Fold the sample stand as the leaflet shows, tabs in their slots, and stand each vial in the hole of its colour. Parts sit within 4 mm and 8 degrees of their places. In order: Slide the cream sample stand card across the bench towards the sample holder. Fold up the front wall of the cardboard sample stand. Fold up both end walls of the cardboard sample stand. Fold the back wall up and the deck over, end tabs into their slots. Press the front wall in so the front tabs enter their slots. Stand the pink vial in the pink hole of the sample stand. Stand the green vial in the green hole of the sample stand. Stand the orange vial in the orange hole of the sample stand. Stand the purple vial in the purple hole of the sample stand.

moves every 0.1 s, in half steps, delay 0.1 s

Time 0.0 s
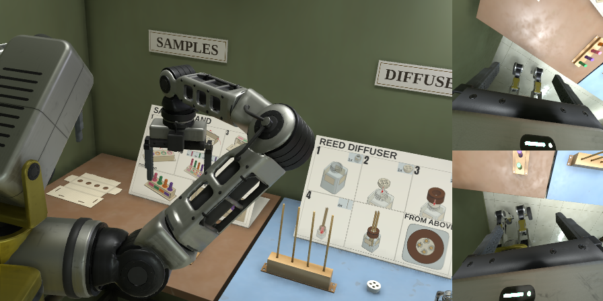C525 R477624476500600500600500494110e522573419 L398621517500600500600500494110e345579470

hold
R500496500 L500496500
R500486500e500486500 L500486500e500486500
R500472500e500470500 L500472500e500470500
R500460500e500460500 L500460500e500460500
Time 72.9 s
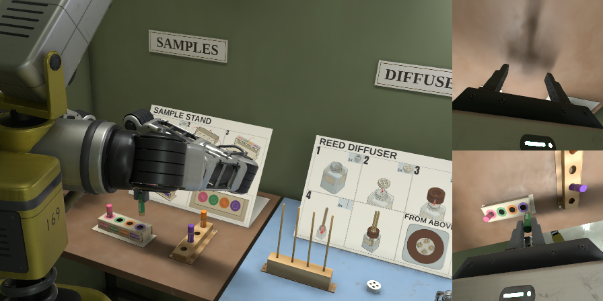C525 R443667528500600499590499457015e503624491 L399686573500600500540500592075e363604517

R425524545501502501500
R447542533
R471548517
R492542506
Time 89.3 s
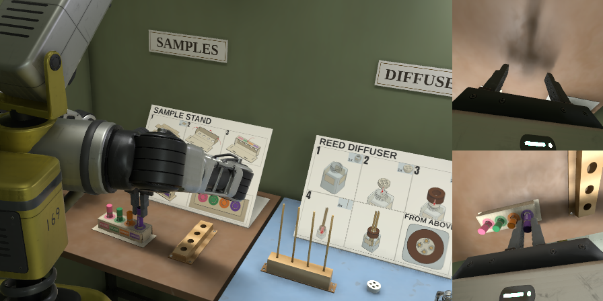C525 R447681527500600500590500456015e506629486 L399686573500600500540500592075e363604517

R500512500
R500512500
R500510500
R500510500
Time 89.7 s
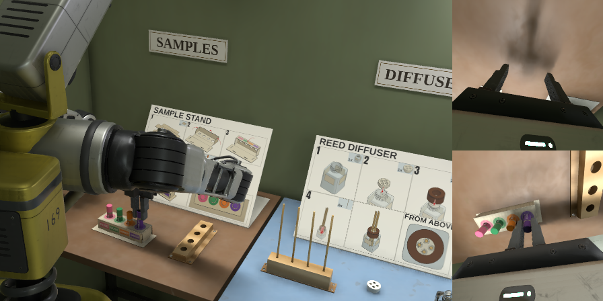C525 R447683527500600501590500456015e506630486 L399686573500600500540500592075e363604517

R500512500
R500512500
R500512500
R500508500
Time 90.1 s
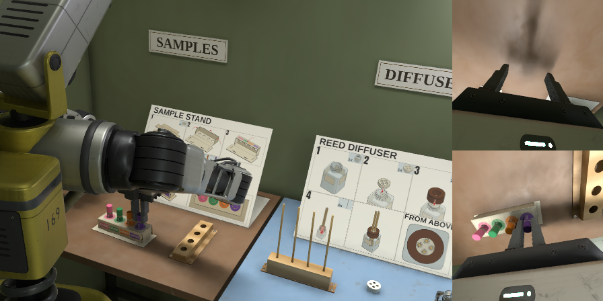C525 R447685527500600500590500456015e506631485 L399686573500600500540500592075e363604517

R500504500
hold
hold
R500500500499500499511
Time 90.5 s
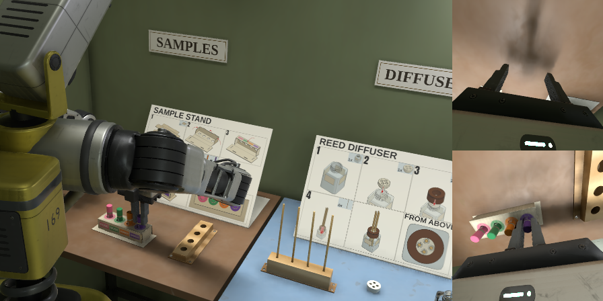C525 R447686527500600501590500456015e506631485 L399686573500600500540500592075e363604517

hold
hold
hold
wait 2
R500480500e506488505
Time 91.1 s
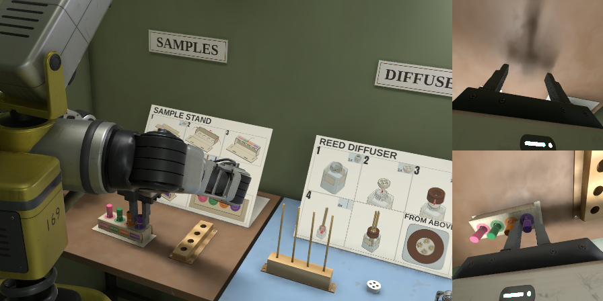C525 R447686527501600500590499456026e505631485 L399686573500600500540500592075e363604517

R500458500e509478508
R505430497e513472509
R514412491e522468506
R538418472e545470489
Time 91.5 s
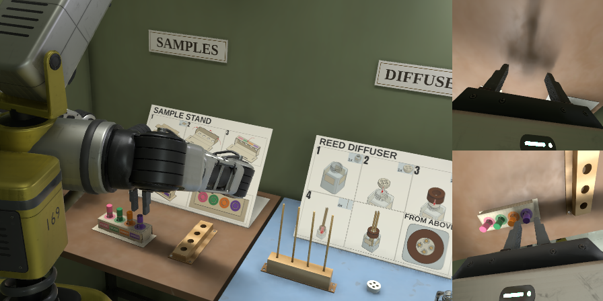C525 R448672527500600500590500456026e508625487 L399686573500600500540500592075e363604517

R561438458e566474468
R563458457
R549474466
R526488480
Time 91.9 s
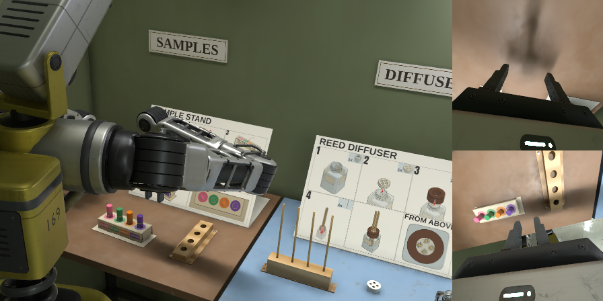C525 R460662518500600500590500456026e520620481 L399686573500600500540500592075e363604517

hold
hold
hold
hold
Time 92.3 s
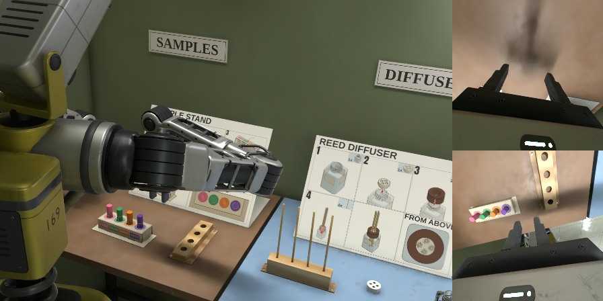C525 R461661518501600500590499456026e521620480 L399686573500600500540500592075e363604517

hold
hold
hold
hold
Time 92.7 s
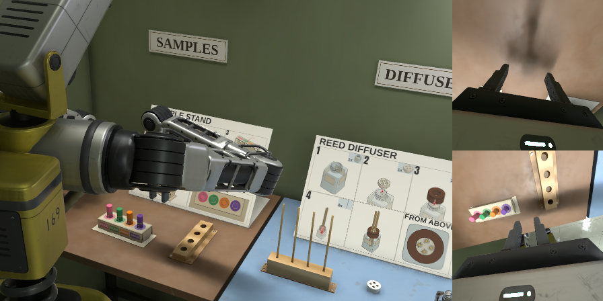C525 R461661518501600500590499456026e521620480 L399686573500600500540500592075e363604517

hold
hold
